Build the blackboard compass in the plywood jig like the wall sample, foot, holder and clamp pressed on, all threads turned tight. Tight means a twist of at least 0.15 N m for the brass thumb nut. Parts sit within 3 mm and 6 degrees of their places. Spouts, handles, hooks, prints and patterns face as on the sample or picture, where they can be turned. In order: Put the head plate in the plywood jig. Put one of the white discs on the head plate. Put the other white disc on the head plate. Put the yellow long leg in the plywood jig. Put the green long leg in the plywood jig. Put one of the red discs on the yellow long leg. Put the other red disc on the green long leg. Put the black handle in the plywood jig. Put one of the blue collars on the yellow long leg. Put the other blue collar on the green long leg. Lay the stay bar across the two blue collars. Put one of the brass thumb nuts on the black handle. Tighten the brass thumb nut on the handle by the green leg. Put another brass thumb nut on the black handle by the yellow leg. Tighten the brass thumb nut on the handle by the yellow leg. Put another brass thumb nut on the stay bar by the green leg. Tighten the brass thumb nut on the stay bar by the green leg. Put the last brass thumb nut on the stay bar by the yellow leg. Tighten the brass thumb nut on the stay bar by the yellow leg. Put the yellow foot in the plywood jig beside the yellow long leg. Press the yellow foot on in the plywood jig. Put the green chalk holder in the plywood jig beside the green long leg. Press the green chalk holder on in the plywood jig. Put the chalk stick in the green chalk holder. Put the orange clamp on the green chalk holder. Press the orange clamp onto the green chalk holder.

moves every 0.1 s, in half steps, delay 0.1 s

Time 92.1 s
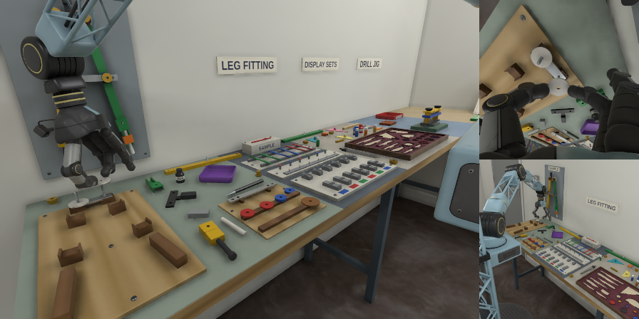C519 R412558389514599499506500600031t500471658i530596676m500525660r470595676e498440347

R500516500
R501520501
R501526501
R500528500
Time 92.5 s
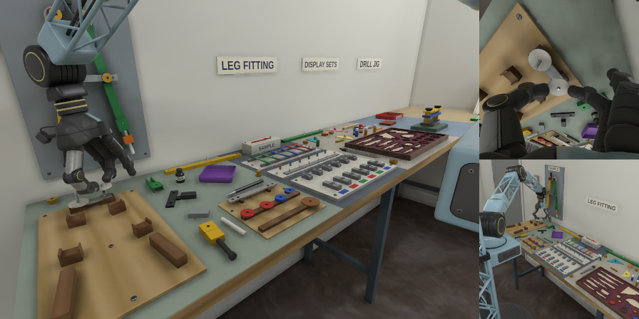C519 R412562389514599499506500600031t500471658i530596676m500525660r470595676e497443347

R500524500
R500518500
R500510500
hold
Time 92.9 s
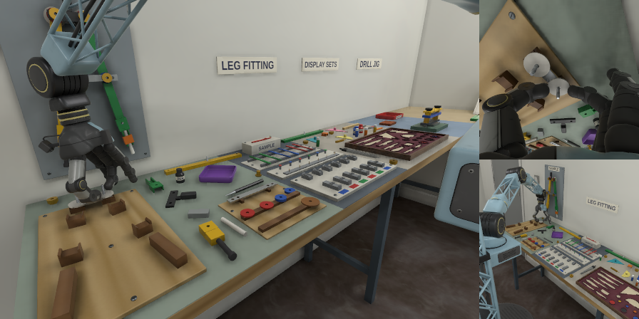C519 R412567389514599499506500600031t500471658i530596676m500525660r470595676e496445348

hold
hold
R503498500t500503499m500496498
Rt500499500m500499500
R500496500m500501500
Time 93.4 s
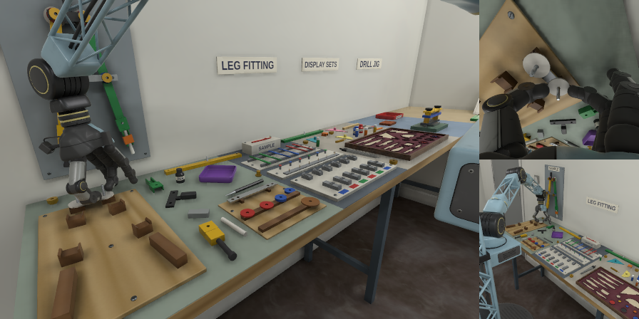C519 R412567389514599499506500600031t500471658i530596676m500525660r470595676e496445348

R500494500
R506488494t500498500i500505497m500503500r500505497
R511480489t500495500i500515492m500506500r500517491
R510462487t500496500i500517490r500517491
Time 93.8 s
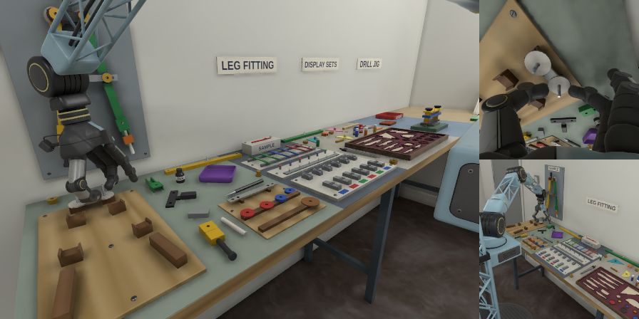C519 R412566388513599499506500600034t500470658i530598674m500527660r470597675e496444347

R511448491499496499500i500516490r500516490
R534442500500480500500t500499500i500513491r500512491
R565450508501460501500i500510493r500510492
R588468519501440504500i500507494r500508493
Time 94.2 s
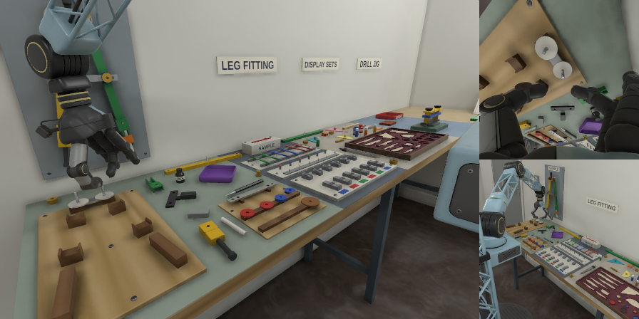C519 R420555387513599501492500600042t500466658i530621661m500531660r470619662e503430345

R598486534501430504500i500504497
R594498550501426504500i500502498
R586498564500426503500i500505496
R575498575499426504500r500501499
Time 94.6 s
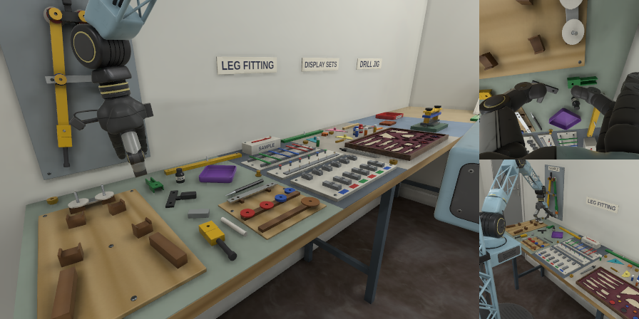C519 R436553395507599507449498586042t500466658i530622659m500531660r470624658e513416348

R566500587499426504500i500502498
R562498588499428504500
R561498584497430503500
R558500581496432504500
